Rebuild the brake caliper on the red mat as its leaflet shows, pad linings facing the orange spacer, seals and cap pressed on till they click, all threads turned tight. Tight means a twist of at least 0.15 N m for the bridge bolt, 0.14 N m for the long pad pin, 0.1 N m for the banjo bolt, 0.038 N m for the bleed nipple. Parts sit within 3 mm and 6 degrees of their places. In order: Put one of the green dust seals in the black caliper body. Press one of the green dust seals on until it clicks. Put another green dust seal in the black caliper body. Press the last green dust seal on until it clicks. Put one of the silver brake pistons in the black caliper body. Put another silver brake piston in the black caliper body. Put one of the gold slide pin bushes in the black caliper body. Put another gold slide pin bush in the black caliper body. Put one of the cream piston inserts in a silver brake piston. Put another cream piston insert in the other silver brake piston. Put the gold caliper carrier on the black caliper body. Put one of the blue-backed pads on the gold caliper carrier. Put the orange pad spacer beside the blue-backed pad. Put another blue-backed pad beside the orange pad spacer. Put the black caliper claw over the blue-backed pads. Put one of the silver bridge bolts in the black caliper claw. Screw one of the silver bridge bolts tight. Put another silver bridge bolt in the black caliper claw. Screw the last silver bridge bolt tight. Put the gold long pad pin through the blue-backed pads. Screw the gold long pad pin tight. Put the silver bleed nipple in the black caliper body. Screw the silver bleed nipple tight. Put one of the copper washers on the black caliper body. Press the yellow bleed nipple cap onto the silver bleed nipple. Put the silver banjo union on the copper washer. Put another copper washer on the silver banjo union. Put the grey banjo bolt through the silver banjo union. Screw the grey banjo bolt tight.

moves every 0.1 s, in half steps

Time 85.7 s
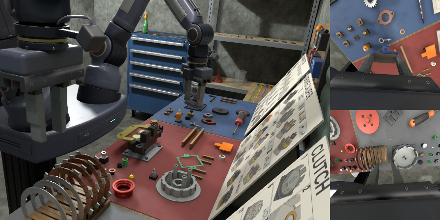C520 R460549352500600500460500409030e405466402 L527578489501600501552500415056e487470535

L406494407500558503500
L408494410500558500500e504500471
L410494409500558500500
L410494409498556501500
L408496406498558501500
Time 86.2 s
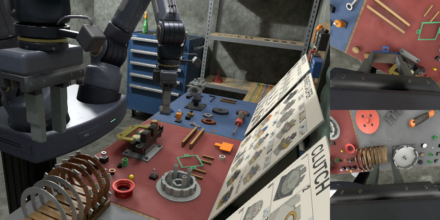C520 R460549352500600500460500409030e405466402 L503577464501600501500501400056e488469525

L409498408498558501500
L413506414498552501500
L423518424498546501500
L449536451500532500500
L476546480500514500500
